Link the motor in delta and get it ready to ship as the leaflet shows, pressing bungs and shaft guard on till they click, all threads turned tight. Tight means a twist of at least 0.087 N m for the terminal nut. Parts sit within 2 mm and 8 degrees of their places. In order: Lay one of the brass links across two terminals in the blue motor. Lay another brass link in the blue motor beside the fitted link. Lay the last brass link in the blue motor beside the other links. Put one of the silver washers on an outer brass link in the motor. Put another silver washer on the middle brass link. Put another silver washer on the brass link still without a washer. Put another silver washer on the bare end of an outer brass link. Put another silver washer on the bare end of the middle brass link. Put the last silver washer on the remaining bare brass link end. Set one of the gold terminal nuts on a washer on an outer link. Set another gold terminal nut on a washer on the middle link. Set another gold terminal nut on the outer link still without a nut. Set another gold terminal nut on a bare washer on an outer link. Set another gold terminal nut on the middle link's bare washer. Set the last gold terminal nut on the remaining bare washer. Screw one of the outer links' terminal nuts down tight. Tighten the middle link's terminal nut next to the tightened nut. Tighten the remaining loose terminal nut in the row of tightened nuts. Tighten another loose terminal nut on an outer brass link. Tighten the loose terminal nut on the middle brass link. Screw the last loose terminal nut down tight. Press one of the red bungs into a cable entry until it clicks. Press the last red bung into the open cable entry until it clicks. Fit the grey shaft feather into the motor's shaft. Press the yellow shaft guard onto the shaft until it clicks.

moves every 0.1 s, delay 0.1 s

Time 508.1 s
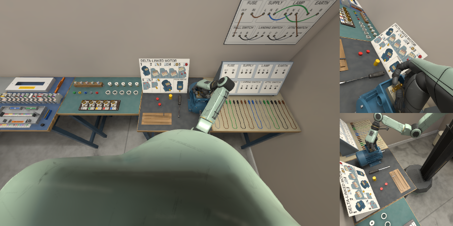C562 R556681389497600505446495584000t512545628i535566631m508553586r486549578e535647293

Rt505506499i496494498
Rt504503499i497497499
Rt505503499
Rt506502498i497497498
Rt506502498i496498498
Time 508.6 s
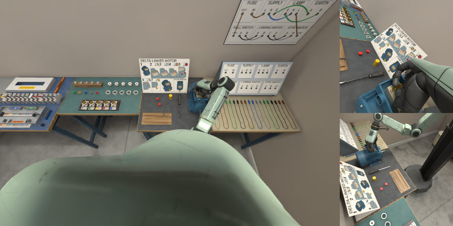C562 R557681389497600505446494584000t514546629i532564631m508553586r486549578e535647293

Rt506503498i495498498
Rt506503498
Rt506504498i496497498
Rt506504498
hold
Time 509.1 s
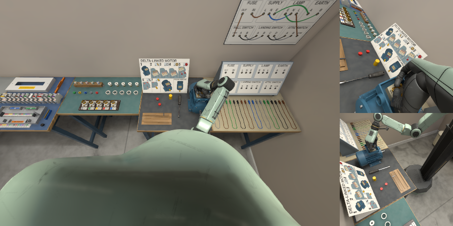C562 R556681389497600505446494584000t521544629i525567631m508553586r486549578e535647293

Rt502497499i500503500
Rt501495499i499505500
Rt499495499i501505500
R500499500t494498500i504502500
Rt490502500i509498500
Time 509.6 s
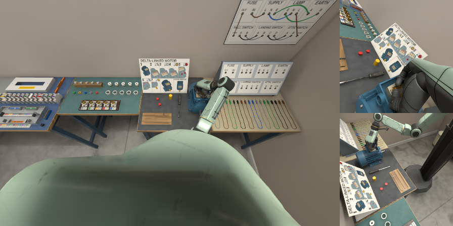C562 R556681389497600505446495584004t523539628i525571631m508553586r486549578e535647293

Rt489505500i510495500
Rt493506500i506495500
Rt498506500i501495499
Rt502506499i497494498
Rt504506499i495494498
